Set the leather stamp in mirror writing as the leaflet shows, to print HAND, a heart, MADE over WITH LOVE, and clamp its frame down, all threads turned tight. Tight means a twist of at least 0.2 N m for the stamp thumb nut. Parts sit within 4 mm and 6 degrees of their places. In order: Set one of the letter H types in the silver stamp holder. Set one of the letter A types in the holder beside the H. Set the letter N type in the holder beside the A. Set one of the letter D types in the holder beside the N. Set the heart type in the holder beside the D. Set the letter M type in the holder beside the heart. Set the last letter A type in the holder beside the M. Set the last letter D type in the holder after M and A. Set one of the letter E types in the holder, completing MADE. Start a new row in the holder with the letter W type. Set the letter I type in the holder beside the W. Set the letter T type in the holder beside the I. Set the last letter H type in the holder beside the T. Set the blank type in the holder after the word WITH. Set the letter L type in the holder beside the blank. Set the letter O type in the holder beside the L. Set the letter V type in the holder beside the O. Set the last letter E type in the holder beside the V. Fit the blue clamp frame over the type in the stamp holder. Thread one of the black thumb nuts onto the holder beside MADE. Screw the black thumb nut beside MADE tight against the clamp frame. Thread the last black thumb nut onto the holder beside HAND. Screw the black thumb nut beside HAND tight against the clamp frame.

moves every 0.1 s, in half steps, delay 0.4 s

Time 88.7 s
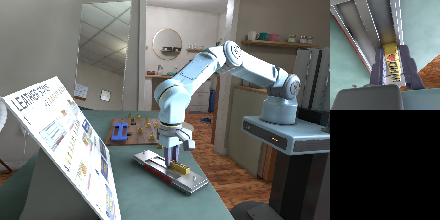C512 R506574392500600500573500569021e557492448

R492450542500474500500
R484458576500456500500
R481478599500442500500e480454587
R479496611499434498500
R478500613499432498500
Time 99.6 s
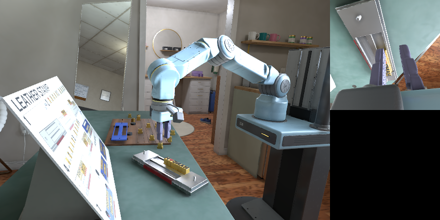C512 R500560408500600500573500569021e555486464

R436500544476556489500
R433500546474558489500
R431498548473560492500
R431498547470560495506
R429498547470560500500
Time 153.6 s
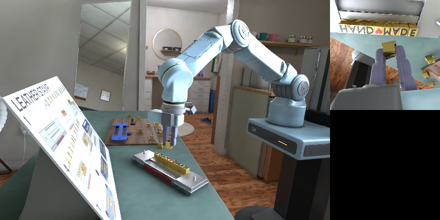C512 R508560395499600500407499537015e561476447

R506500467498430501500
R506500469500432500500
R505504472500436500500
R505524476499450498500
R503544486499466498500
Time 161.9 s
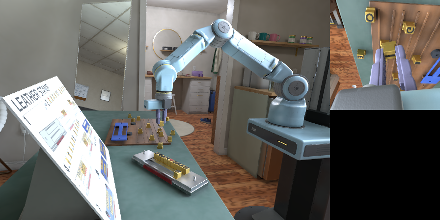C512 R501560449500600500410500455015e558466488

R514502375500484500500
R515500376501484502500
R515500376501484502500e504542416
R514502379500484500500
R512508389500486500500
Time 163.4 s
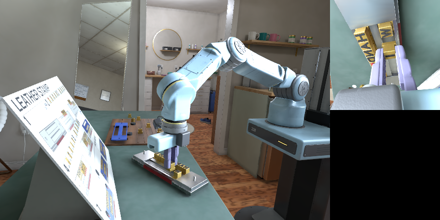C512 R509569383500600500428500431015e558490442

R501498502
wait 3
R503504497
R506508493
R506510493
R507510495
R503510497
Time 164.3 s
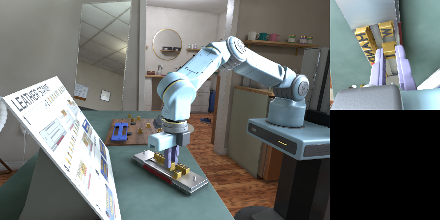C512 R509569383500600500428500431015e558490442

R501512497
R501512497
R504510498
R503506497
R503502497
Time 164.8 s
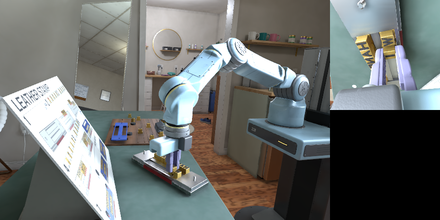C512 R510572382500600500428500431015e558491441

hold
hold
R502504499500500500510
R502504499500500500506
hold
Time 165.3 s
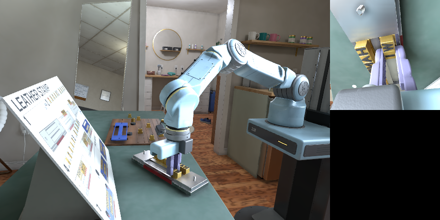C512 R511573381500600500428500431015e558492440

R500498500
hold
R501494502
R499488503
R499478503
R500474500
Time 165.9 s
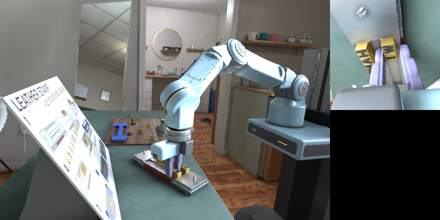C512 R511574381500600500428500431021e558492440

R500462500
R500456500
R500464500
R500478500
R500490500
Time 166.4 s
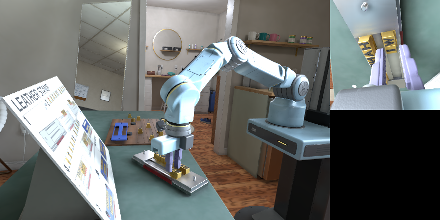C512 R511569381500600500428500431021e559488441

hold
hold
hold
B500495500
B500484500
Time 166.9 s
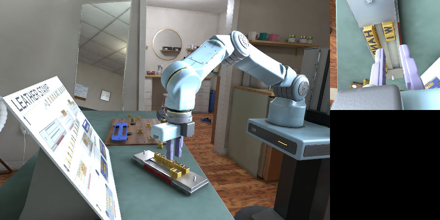C512 R511562381500600500428500431021e560485441

R499500503 B500468500
B500456500
B500450500
B500453500
B501463500
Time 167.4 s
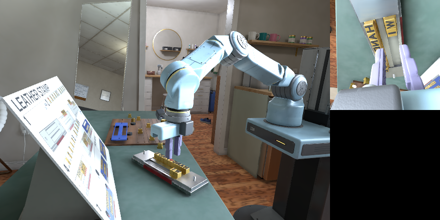C512 R509562387500600500428500431021e559485448

B501478500
hold
hold
hold
hold
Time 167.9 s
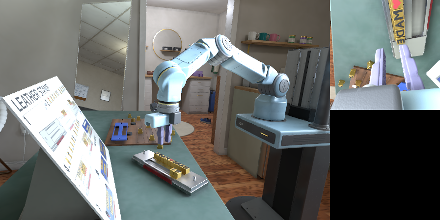C512 R503562409500600500428500431021e553485469

hold
hold
R495500513500510500500
R487500531500522500500
R475500558500540500500
R466500579500556500500
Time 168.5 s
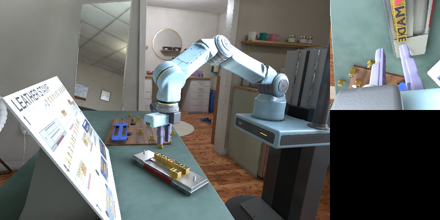C512 R504562408500600500428500431021e553485468

R459498593500566500500
R459500598500570500500
R459500598500570500500
R458500600500572500500
R458498600501570502500
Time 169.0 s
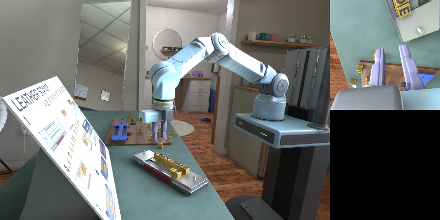C512 R498562423500600500408500460021e550480479

R458500600501570502504
R457500598500572500500
R458500596500570500500e487506547
R459500598500570500500
R458500600502570499500
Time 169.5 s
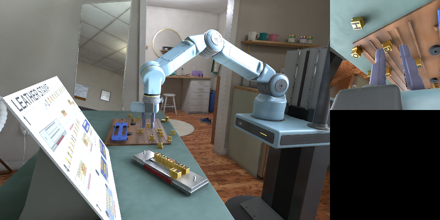C512 R486562449499600500403499525021e548476492

R459500598502570499500
R459500598500570500500
R459500598500568500500
R457500598500570500500
R458502596501570502500
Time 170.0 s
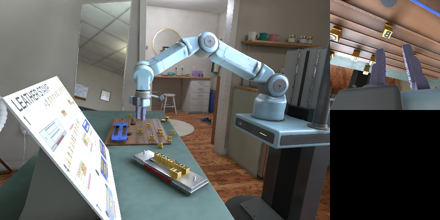C512 R475562476500600500440500580025e545479504

R461504592501566502500
R469520572500552500500
R478538551502534499500
R487540525502518499500
R495530509
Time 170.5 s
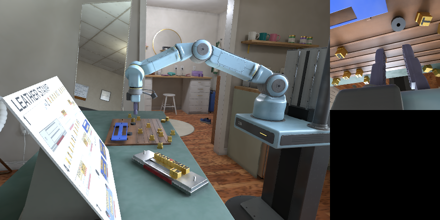C512 R464562503499600500501500600025e541487513

R501514502
hold
R500500500
hold
hold
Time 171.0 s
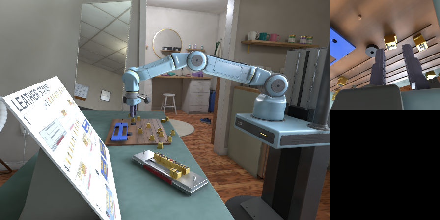C512 R460570512500600501524499597025e538496515

R502506499498494501500
R503514501498488501500
R503520501500490500500
R501522502
R500514500
hold
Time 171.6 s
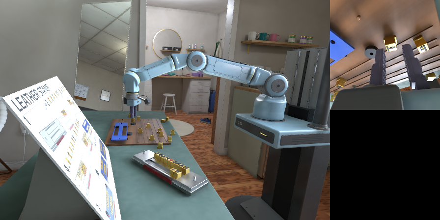C512 R460571512500600500521500598025e538496516

hold
R500500500500500500475
hold
hold
hold
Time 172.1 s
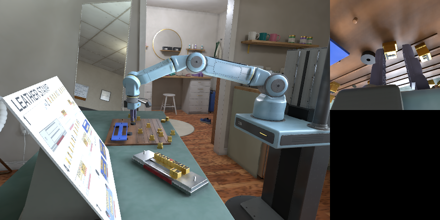C512 R460574512500600500518500598025e538498516

hold
hold
R500498500
R500484500
R500466500
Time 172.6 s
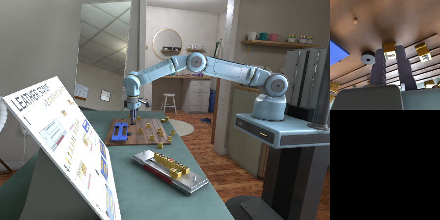C512 R460574512500600500518500598015e538498516

R500446500
R500438500
R500448500
R500468500
R500486500
